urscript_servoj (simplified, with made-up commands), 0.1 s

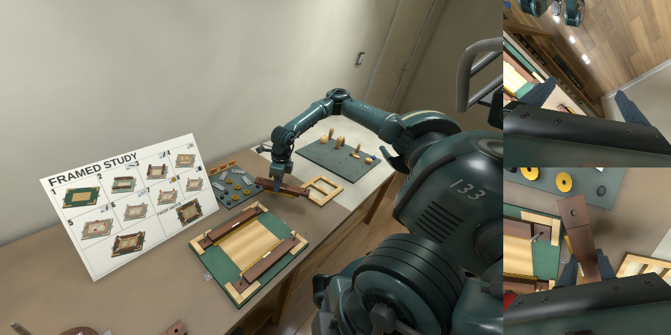R joints 95 60 -107 111 -91 81 65, 409 -278 892, -6 -2 -100, -25 -97 4, 33. L joints -20 123 29 124 119 -78 44, 349 290 1057, 0 0 -100, 0 100 0, 110. Torso joints 382. Base. Camera 469 396 1432, 6 -82 -57, -99 -11 6
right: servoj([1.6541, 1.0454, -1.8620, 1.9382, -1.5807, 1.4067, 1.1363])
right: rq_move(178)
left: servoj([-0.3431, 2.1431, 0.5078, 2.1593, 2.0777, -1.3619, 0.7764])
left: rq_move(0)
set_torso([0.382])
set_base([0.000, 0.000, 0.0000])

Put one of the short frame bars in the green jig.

right: servoj([1.6603, 0.8779, -1.8322, 1.9222, -1.5415, 1.4305, 1.5142])
right: rq_move(205)
left: servoj([-0.3399, 2.1430, 0.5093, 2.1583, 2.0808, -1.3653, 0.7756])
set_torso([0.381])
set_base([0.000, 0.000, 0.0003])
